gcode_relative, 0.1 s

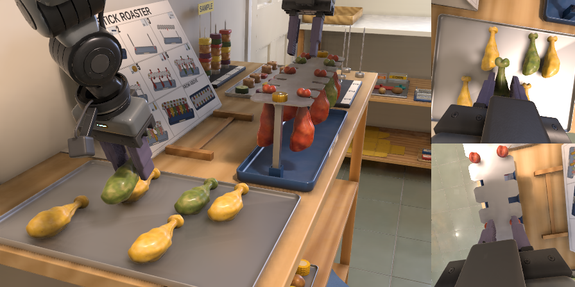R 225 -170 204, -4 34 -94, 100 10 0, 33. L 342 240 89, 4 -44 -90, -100 -5 -2, 32. Base. Camera -89 808 397, 43 -83 -36, -89 -46 0

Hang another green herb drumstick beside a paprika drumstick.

T1 G91 G1 X4.9 Y24.2 Z1.8
T2 G91 G1 X-7.9 Y-12.3 Z7.4 A-7.0 B-0.7 C0.0 S27.3
